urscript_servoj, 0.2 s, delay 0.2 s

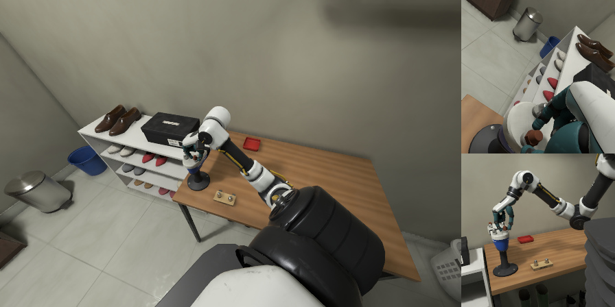R joints 17 34 124 47 -95 -1, 459 -287 211, 0 0 -100, 90 43 0, 11, tips 17 28 124, 16 65 125, 6 44 67, -9 40 59, -22 39 54. Torso joints 384. Base. Head -47 45. Camera 54 -65 687, 47 -51 -72, -73 -68 1
servoj([0.2954, 0.5908, 2.1592, 0.8189, -1.6588, -0.0149])
rq_move(226)
set_thumb([0.017, 0.028, 0.124])
set_index([0.016, 0.065, 0.125])
set_middle([0.006, 0.044, 0.067])
set_ring([-0.009, 0.040, 0.059])
set_little([-0.022, 0.039, 0.054])
set_torso([0.384])
set_base([0.000, 0.000, 0.0000])
set_head([-0.8186, 0.7868])

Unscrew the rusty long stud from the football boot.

servoj([0.3492, 0.1580, 2.1617, -0.0052, -1.8657, 0.2551])
rq_move(221)
set_thumb([0.016, 0.028, 0.124])
set_index([0.015, 0.066, 0.125])
set_middle([0.006, 0.045, 0.072])
set_ring([-0.010, 0.040, 0.064])
set_little([-0.021, 0.039, 0.058])
set_base([0.000, 0.000, 0.0002])
set_head([-0.8170, 0.7868])
